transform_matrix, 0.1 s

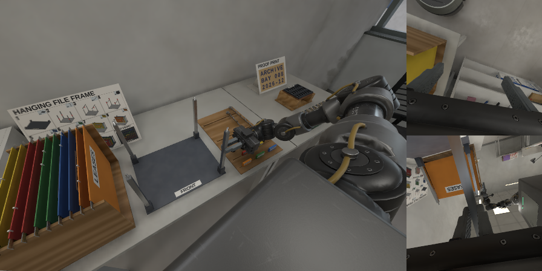R 355 -348 169, 16 99 0, -99 16 0, 13. L 408 442 303, 0 0 -100, 0 100 0, 110. Base. Head -38 47. Camera 113 -49 641, 54 -42 -73, -62 -79 0
right matrix: 0.000 -0.988 0.156 0.355 -0.001 0.156 0.988 -0.348 -1.000 0.000 -0.001 0.169; gripper: 0.013
left matrix: -1.000 -0.001 0.000 0.408 -0.001 1.000 0.000 0.442 0.000 0.000 -1.000 0.303; gripper: 0.110
base: 0.000 0.000 0.000
head: -0.664 0.820

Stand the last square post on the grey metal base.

right matrix: -0.003 -0.988 0.156 0.355 0.000 0.156 0.988 -0.348 -1.000 0.003 -0.001 0.163; gripper: 0.000
left matrix: -1.000 -0.001 0.000 0.408 -0.001 1.000 0.000 0.442 0.000 0.000 -1.000 0.302
